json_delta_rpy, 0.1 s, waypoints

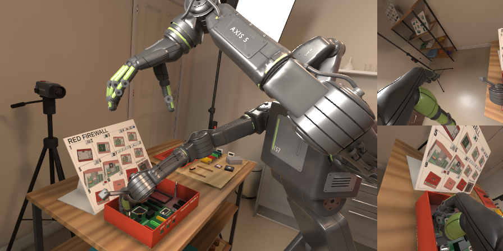R 600 -138 34, 2 -14 -99, 20 -97 14, 7, tips 6 34 123, 25 56 125, 7 56 125, -9 40 58, -21 40 53. L 577 121 478, 0 0 -100, -100 0 0, 96, tips 15 12 123, 21 -106 124, 4 -106 125, -13 -107 122, -28 -104 102. Base. Camera 609 606 568, -26 -93 -25, -97 24 11

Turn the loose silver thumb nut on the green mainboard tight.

{"right": {"position": {"x": 0.9, "y": 1.7, "z": 1.8}, "rotation": {"roll": 0.3, "pitch": -0.4, "yaw": -4.4}, "grip": 0.00, "thumb": {"thumb_x": 18.3, "thumb_y": 22.4, "thumb_z": -9.1}, "index": {"index_x": -4.0, "index_y": -13.2, "index_z": -5.9}, "middle": {"middle_x": -1.8, "middle_y": -12.8, "middle_z": -6.4}, "ring": {"ring_x": -0.1, "ring_y": 0.4, "ring_z": -0.6}, "little": {"little_x": -0.1, "little_y": 1.4, "little_z": -1.5}}, "left": {"position": {"x": 1.0, "y": 1.4, "z": -0.6}}, "base": {"forward": -0.1, "left": 0.0, "turn_left": 0.0}}
